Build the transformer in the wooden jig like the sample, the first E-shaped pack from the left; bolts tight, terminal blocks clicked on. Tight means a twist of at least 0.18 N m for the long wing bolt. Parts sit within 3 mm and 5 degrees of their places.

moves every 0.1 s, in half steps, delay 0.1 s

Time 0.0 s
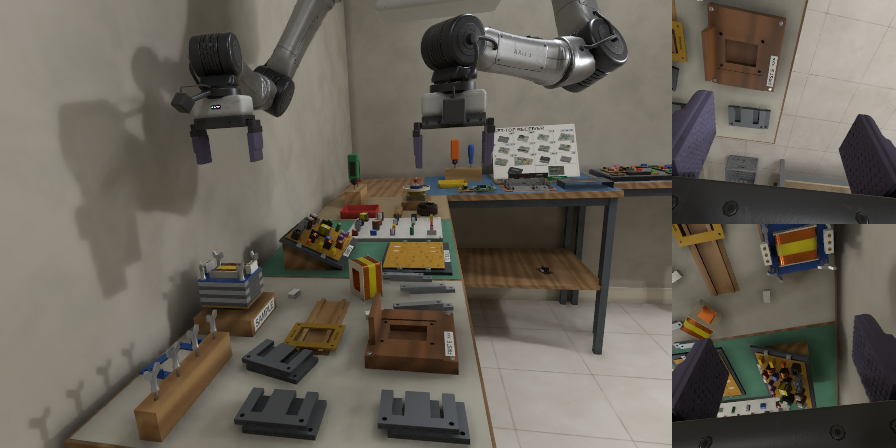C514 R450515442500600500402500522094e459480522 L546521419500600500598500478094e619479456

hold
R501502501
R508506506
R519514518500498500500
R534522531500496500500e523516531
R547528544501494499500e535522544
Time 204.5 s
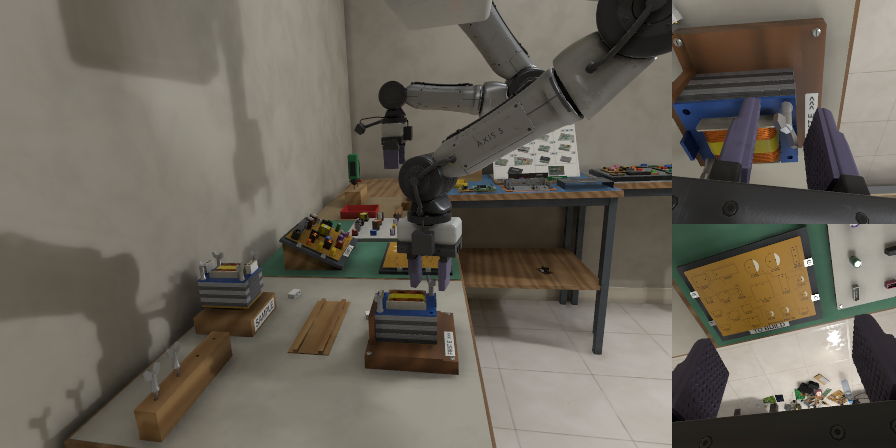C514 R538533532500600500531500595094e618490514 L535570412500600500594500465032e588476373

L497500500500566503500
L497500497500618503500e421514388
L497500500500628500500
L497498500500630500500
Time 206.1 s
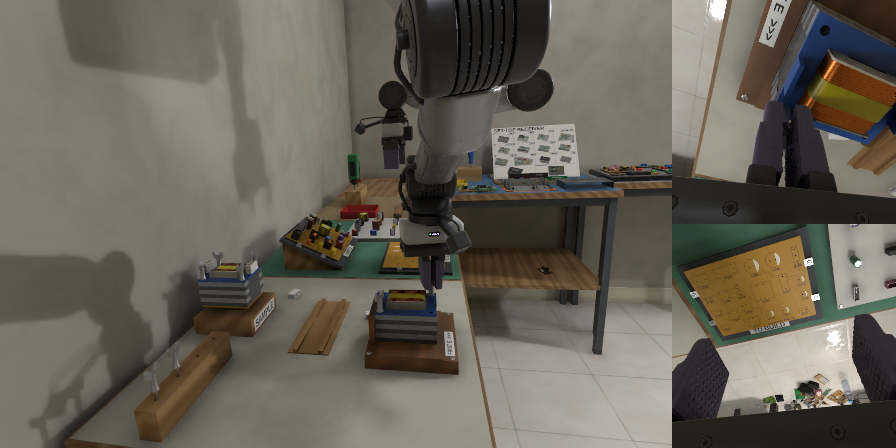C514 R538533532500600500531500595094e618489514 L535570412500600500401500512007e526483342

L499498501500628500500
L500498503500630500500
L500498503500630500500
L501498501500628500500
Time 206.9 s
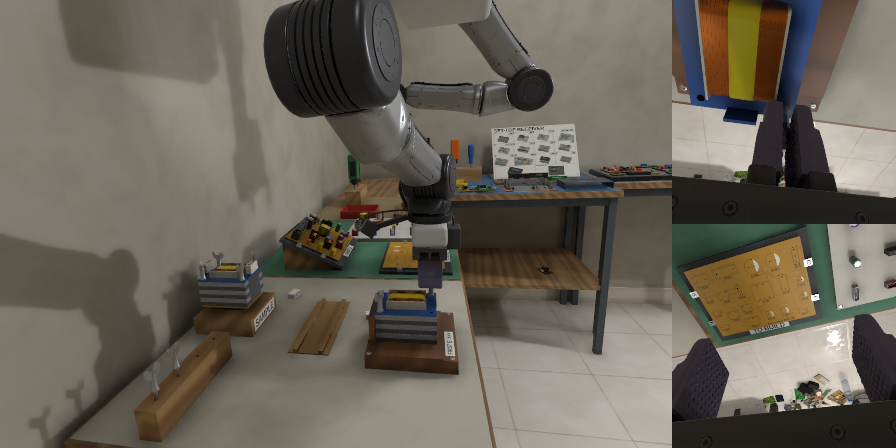C514 R538533532500600500531500595094e618489514 L535570413500600500534500594007e499485350

L500498500500626500500
L500498500500626500500
L499498499500618500500
L499498499500578500500
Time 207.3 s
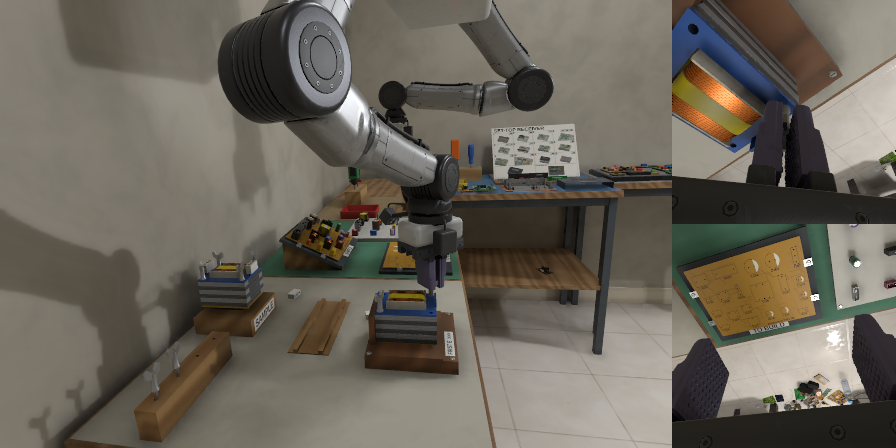C514 R538533532500600500531500595094e618489514 L535570413500600500595500531007e487486359

hold
hold
L499498499500500500500
hold
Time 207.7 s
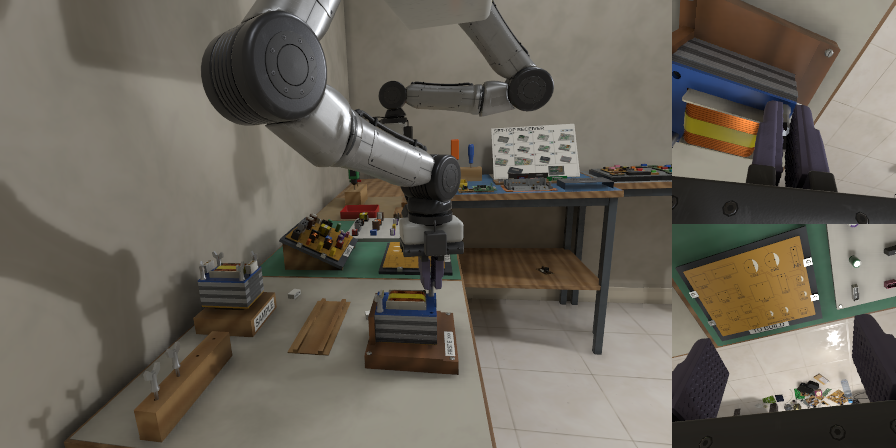C514 R538533532500600500531500595094e618489514 L535570413500600500600500497007e482486363

L499498499500490500529
L499498499500448500500
L499498499500404500500
L499498499500378500500
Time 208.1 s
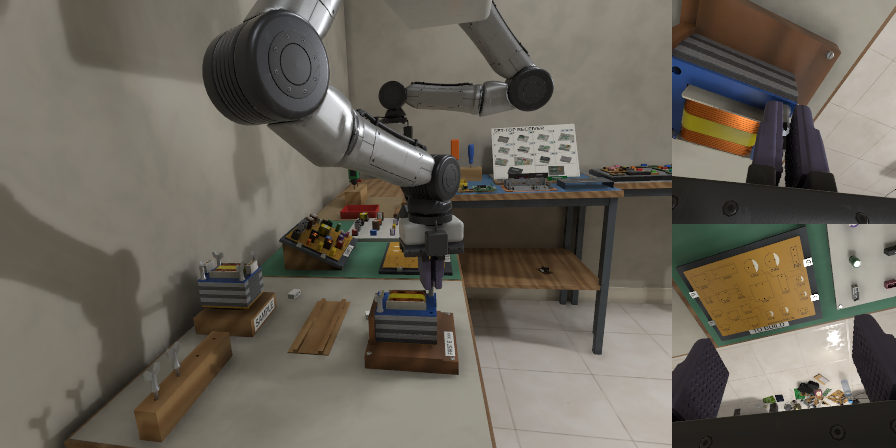C514 R538533532500600500531500595094e618489514 L535570413500600500600500510007e484486361

L500498500500372500500
L500500500500372500500
L500500500500374500500
L500500500500374500500
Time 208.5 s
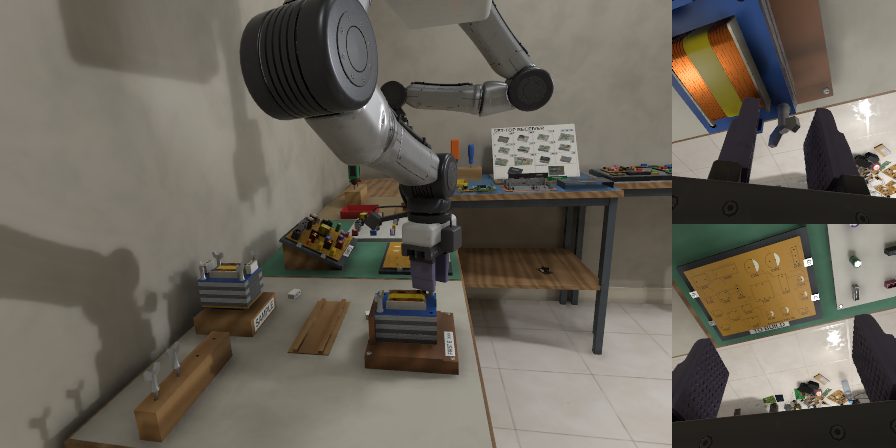C514 R538533532500600500531500595094e618489514 L535570413500600500565500576036e496485351

L500500500500374500500e555496474
L500500500500374500500
L500500500500374500500
L501500499500374500500
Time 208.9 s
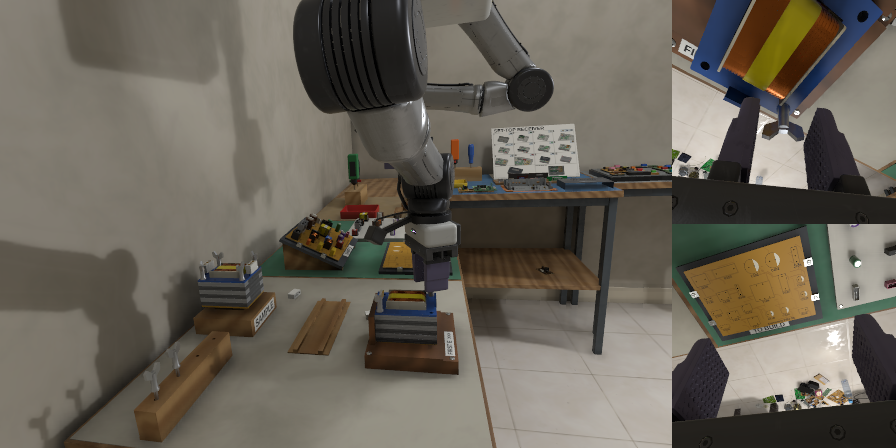C514 R538533532500600500531500595094e618489514 L535570413501600500481500598036e508485346

L500500500499374501500
L500500500499374501500
L501500501500374500500
L501500499500374500500
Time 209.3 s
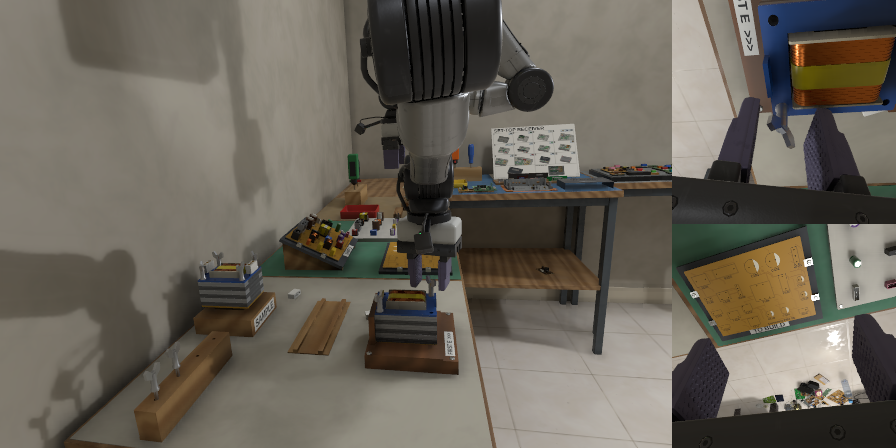C514 R538533532500600500531500595094e618489514 L535570413500600500411501546036e522483343

L500500500500374500500e572494498
L500500500499374501500
L500500503499374501500
L501498501500374500500
